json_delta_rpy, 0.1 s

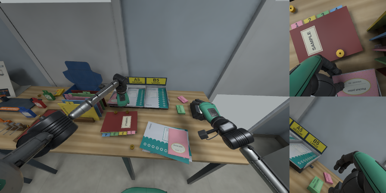R 475 -250 996, 62 11 -78, 77 13 63, 42, tips 15 19 124, 24 75 125, 6 75 125, -10 40 66, -21 40 59. L 598 211 920, 61 31 -72, 69 24 69, 2, tips 16 -39 124, 24 -56 126, 7 -55 126, -10 -43 56, -22 -42 51. Base. Head 3 38. Camera 104 4 1404, 76 4 -65, 5 -100 0

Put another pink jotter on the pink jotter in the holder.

{"left": {"grip": 0.00, "thumb": {"thumb_x": 0.0, "thumb_y": 5.0, "thumb_z": 2.0}, "index": {"index_x": 1.3, "index_y": -4.3, "index_z": 1.9}, "middle": {"middle_x": 0.5, "middle_y": -2.8, "middle_z": 1.5}}}
